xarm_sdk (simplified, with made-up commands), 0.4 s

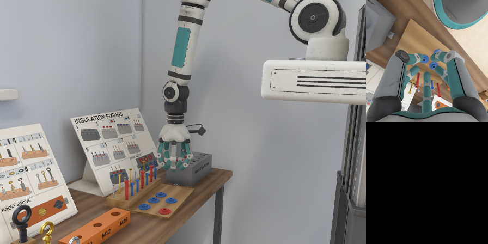R 472 -95 120, 0 -1 -100, 30 96 0, 38, tips 0 -27 147, 25 -9 146, 16 22 147, -16 22 147, -26 -9 147. Base. Camera 99 858 432, 34 -93 -15, -94 -35 3
arm.set_servo_cartesian([472.4, -94.6, 119.9, -179.7, 0.2, 162.8])
arm.set_gripper_position(206)
arm.move_thumb(0.0, -27.3, 147.0)
arm.move_index(25.5, -8.6, 146.3)
arm.move_middle(15.8, 22.0, 146.9)
arm.move_ring(-16.1, 21.7, 147.0)
arm.move_little(-26.1, -8.7, 147.0)
base.move(0.0, 0.0, 0.0)

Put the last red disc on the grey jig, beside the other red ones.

arm.set_servo_cartesian([453.9, 0.0, 119.2, -180.1, 0.0, 162.8])
arm.move_index(25.6, -8.7, 146.3)
arm.move_middle(16.3, 21.4, 146.9)
arm.move_ring(-16.6, 21.9, 147.0)
arm.move_little(-26.1, -9.0, 147.4)
